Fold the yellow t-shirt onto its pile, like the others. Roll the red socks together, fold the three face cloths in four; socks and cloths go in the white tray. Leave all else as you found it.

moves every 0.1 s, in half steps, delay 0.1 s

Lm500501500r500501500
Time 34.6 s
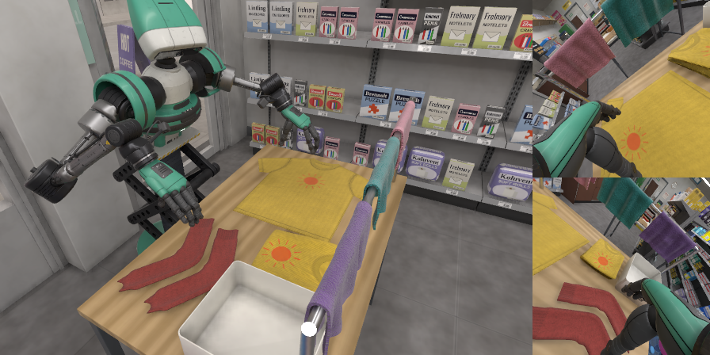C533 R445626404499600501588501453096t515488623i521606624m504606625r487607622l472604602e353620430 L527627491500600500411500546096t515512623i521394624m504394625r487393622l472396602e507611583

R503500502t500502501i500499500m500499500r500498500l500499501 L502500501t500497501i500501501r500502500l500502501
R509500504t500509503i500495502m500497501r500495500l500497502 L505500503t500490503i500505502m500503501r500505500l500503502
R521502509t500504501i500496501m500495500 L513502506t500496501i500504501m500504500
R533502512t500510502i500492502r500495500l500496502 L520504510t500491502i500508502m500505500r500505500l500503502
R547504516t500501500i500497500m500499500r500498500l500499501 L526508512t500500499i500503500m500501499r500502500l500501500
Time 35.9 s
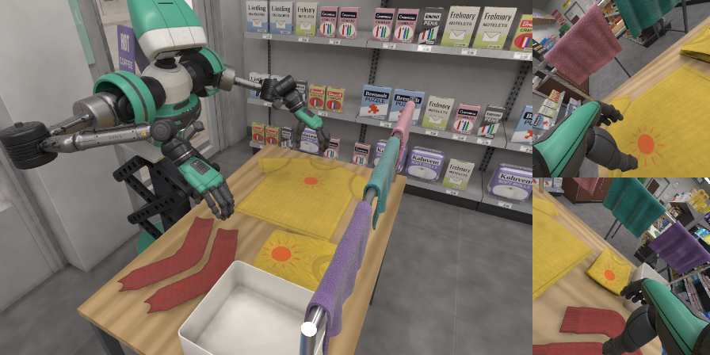C533 R465629411499600500588501453084t515497624i521596626m504597625r488597622l473594607e359581420 L539631497500600500411500546069t515492626i521410626m504405626r488405622l472403606e507611589

R555506521t500503500i500500499m500498500r500498500l499502499e560428503 L527510513t500503500i500499500m500501500r500502500
R568510524t500504500i500501500r500497500l499502500 L537512517t500495500i500503500m500504500r500503500l501503502
R583512530t500509500i500497500m500496500r500495500l499500500 L546514520t500508498i500499499r500504500l501504502
R596516536t500502500r500497500 L552518526m500504499r500504500l500504502
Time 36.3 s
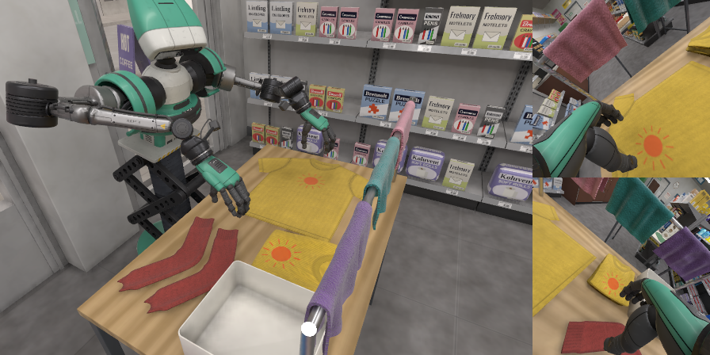C533 R476630415499600500588501453077t515502625i521593625m504594625r488593622l473592608e372560421 L545633500500600500411500546070t515493626i521410626m504407626r488407621l472404606e507612591

R599516538t500506500m500498500r500496500l500497501 L554520527t500502499i500502500m500504500r500504500l500504502
R596516536499500497500t500499500i500501500m500499500r500499500 L553522525500500500500t500498500i500501500m500501500r500504500l500504501
R593516534t500502500i500496500m500495500r500496500l500496501e597508512 L550522523t500487500i500506500m500503500r500505500l500505501
R588518530t500502500i500496500r500496500l500497500e582532503 L545520522t500497500i500502500m500504500
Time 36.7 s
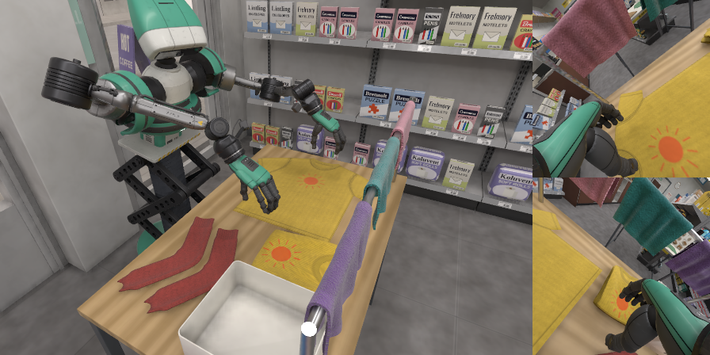C533 R496634421499600500588501453067t515507625i521590626m504591625r488589622l472590609e396552424 L556637505500600500411500546069t515495624i521412626m504411625r488411621l472410609e506612594

R583520527t500503500i500497500m500495500r500495500l500496500e574544500 L544520521500500500500t500497500m500502500r500505500l500504500
R575518524t500503500i500496500m500495500r500496500l500497500e565546502 L540520519t500489499i500507500m500506500
R564518522t500503500m500495500r500495500l500496500e558540506 L537522517t500497500i500504500m500504500r500503500l500503500
R551520516t500503500i500496500m500495500r500496500 L529524514t500498500i500504500m500505500r500503500l500503500
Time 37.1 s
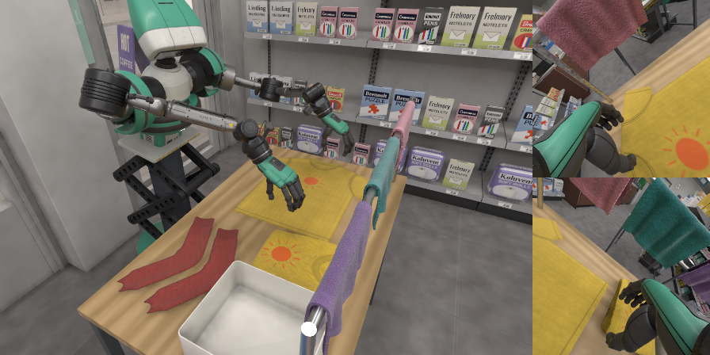C533 R512638427499600500588501453060t515510625i521586626m504585625r488584622l472585609e412559425 L565641509500600500412500547058t515488625i521416626m504415625r488417621l473415609e506612595

R543520511t500503500i500496500m500496500r500497500l500497500 L524522511t500497500i500502500m500502500r500503500
R533522507t500501500i500499500m500499500 L519522507t500490499i500505500m500502500l500502500
R526528505t500510499i500495500m500497500r500498500 L516526505t500501500i500501500m500501500e498500499
R522536502t500503500i500497500m500499500l500499500e524530504 L511532505t500504500i500501500m500502500e498498503
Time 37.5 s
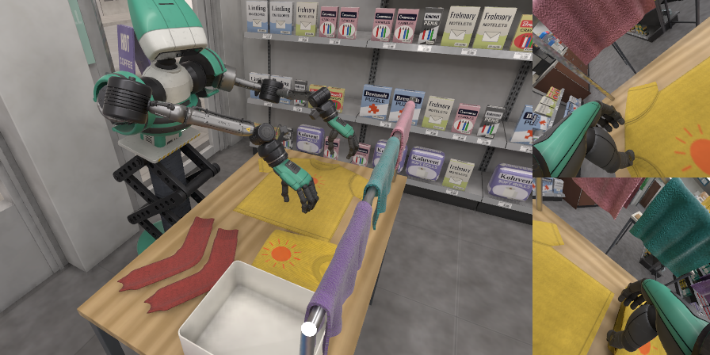C533 R522642429499600500588501453052t515513625i521581626m504580625r488580622l472582609e421564428 L570646511500600500411500546046t515481624i521421626m504419625r488420621l472418609e506614595

R522542502t500507499i500496499m500497499e519546496 L513536506t500505501m500502500r500501500l500501500e496506500
R519550503t500498500i500499500m500499500e516558494 L511540505t500502500
R518550502r500499500l500499500e513560494 L509540504t500499500i500501500m500502500r500501500l500501500
R512544500501498498500e506548494 L508536503l500501500
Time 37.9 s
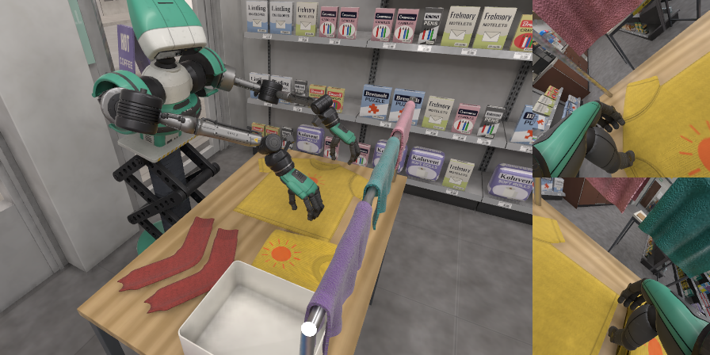C533 R526650430499600500588501453043t515519624i521577625m504577625r488579622l472581609e426572428 L573653512500600500411500546047t515484625i521422626m504421625r488421622l472419609e505615595

R504528500e502528497 L507532504
L503518502
L502506501
hold
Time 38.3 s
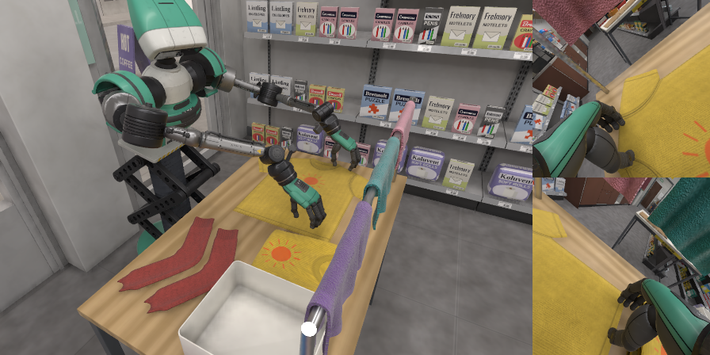C533 R528657430500600500589500454046t515516624i520578626m504578625r488578622l472580609e427579427 L574659513500600500411500546046t515483624i521423626m504423625r488421622l472420609e504617594

hold
R494492501t500501500i501499500m500499500l500499500
R487484501
R478472505i500499500
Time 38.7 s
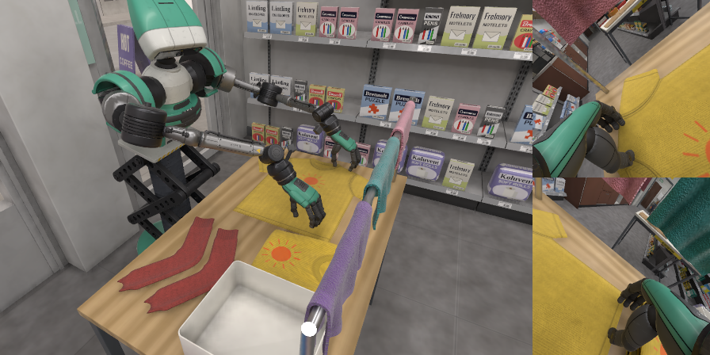C533 R527656430500600500589500454045t515516624i521577626m504577625r488578622l472580609e426579427 L575660513500600500411500546045t515483624i521423626m504423625r488421622l472420609e504617594

R470462507498502499500
R464452508
R460448507
R458448506
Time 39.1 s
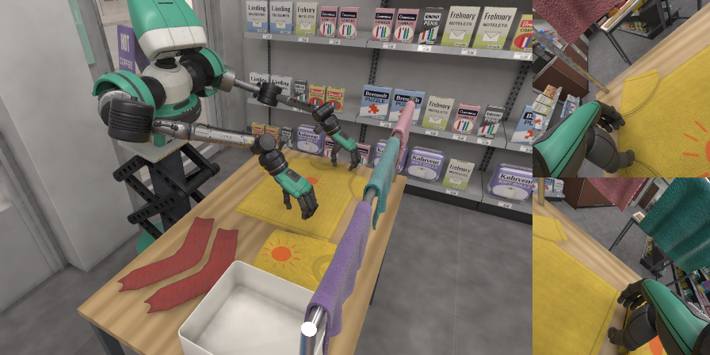C533 R521648432501600500588499453044t515517624i521577626m504577625r488578622l472579609e421574424 L575659513500600500411500546045t515483624i521423626m504423625r488421622l472420609e504617594

R458450506
R457448503
R456446502
R453440498e449488486
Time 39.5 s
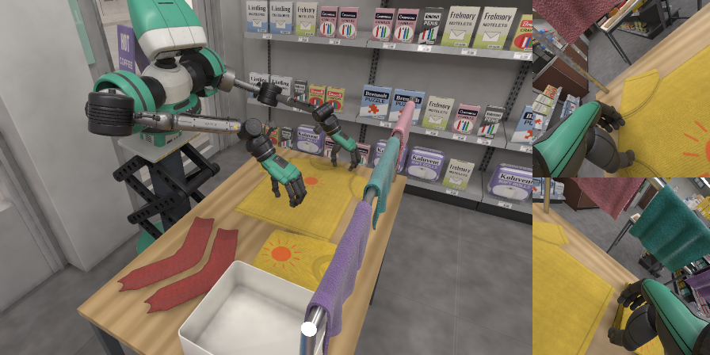C533 R513638432501600500588499453044t515517624i521577626m504577625r488578622l472579609e412569421 L575659513500600500411500546045t515483624i521423626m504423625r488421622l472420609e504617594

R449438498
R447436494
R447436494
R452442493
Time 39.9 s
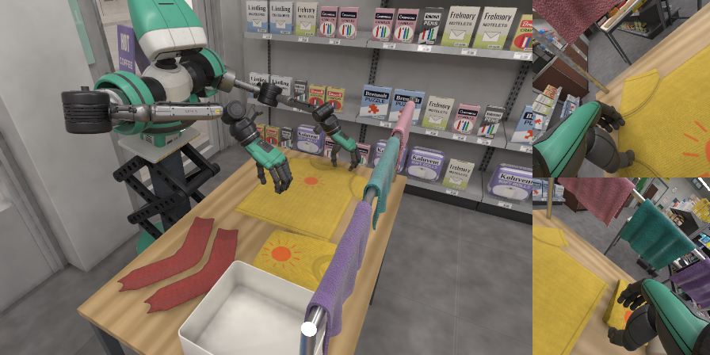C533 R502625432501600500588499453044t515517624i521576626m504577625r488578622l472579609e400566419 L575659513500600500411500546045t515483624i521423626m504423625r488421622l472420609e504617594

R458452495
R470464495
R481476497
R491488499
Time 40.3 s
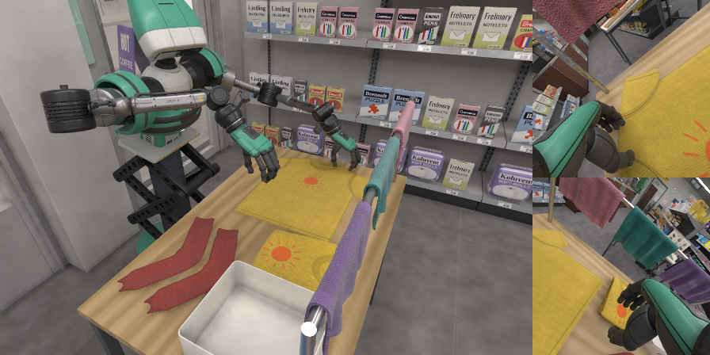C533 R495616431501600500588499453044t515517624i521576626m504577625r488578622l472579609e391565418 L574659513500600500411500546045t515483624i521423626m504423625r488421622l472420609e504617594

hold
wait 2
R498498499
R497496493500502500500
R494494484499504497500
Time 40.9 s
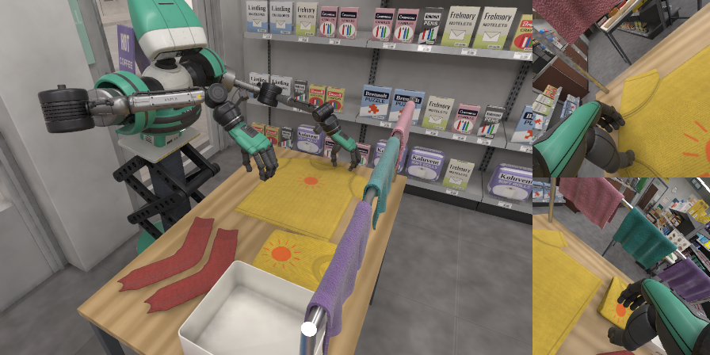C533 R494615431501600500588499453044t515517624i521576626m504577625r488578622l472579609e390565418 L574659513500600500411500546045t515483624i521423626m504423625r488421622l472420609e504617594

R490490472499508497500
R484486461499512494500e478498500
R479482451500516493500e468496501
R475478443499520490500e461498501
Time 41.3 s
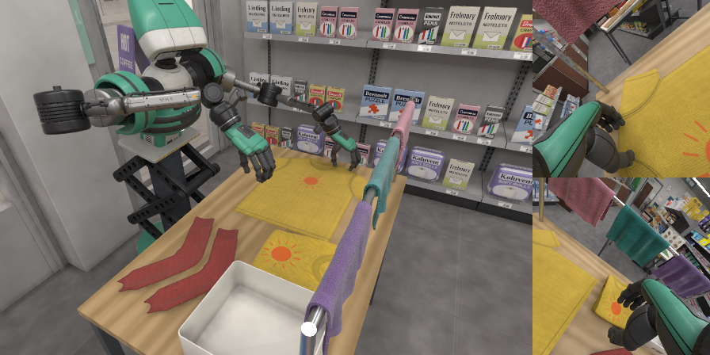C533 R492614426503600499586498449044t515517624i521576626m504577625r488578622l472579609e387565418 L575659513500600500411500546045t515483624i521423626m504423625r488421622l472420609e504617594

R470476436500524488500e457504501
R465474430501526487500e451508502
R459476426504526486500e446512503
R455480426506528483500e443520504
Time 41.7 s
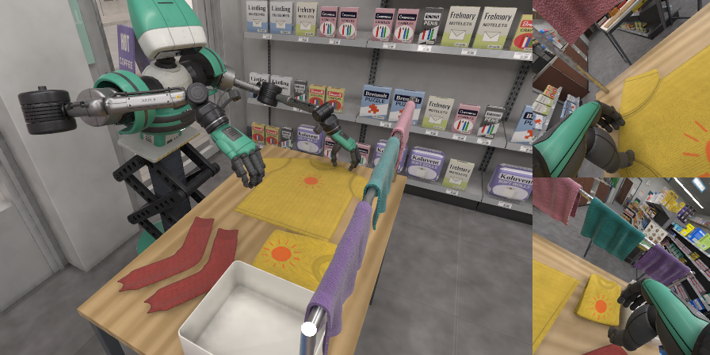C533 R487609413511599499576491436044t515517624i521577626m504577625r488578622l472579609e378566418 L575659513500600500411500546045t515483624i521423626m504423625r488421622l472420609e504617594

R454480427507528481500e440526504
R453486432511528479500e447534504
R456492439514528478500e452542505
R465500447517526478500e457550503
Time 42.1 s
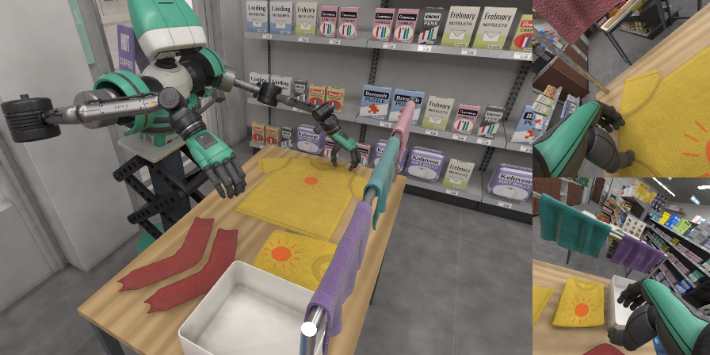C533 R478605399524597502561486422044t515517624i521577626m504577625r488578622l472579609e366571419 L574659513500600500411500546045t515483624i521423626m504423625r488421622l472420609e504617594

R473506457519522474500e466560504
R483510470522520474500e476566501
R498514484523516472500e486566503
R514518500525512473500e500572500 Le502508501
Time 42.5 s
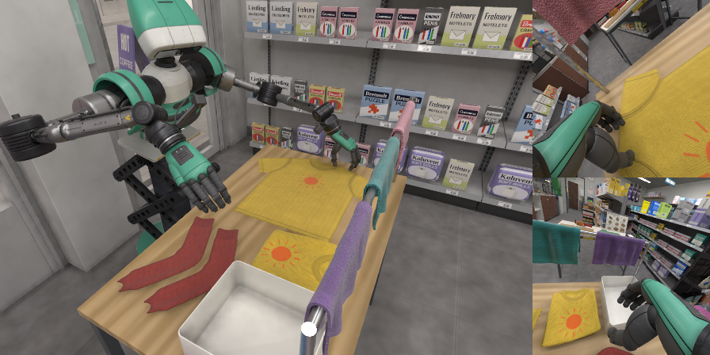C533 R473606390542591509545488411044t515517624i521577626m504577625r488578622l472579609e359583419 L575659513500600500411500546045t515483624i521423626m504423625r488421622l472420609e504616594

R530512512525508473500e516574498
R544508524523504475500e531576496
R545532526517496492500e548576495
R540554523503486514500e560568496
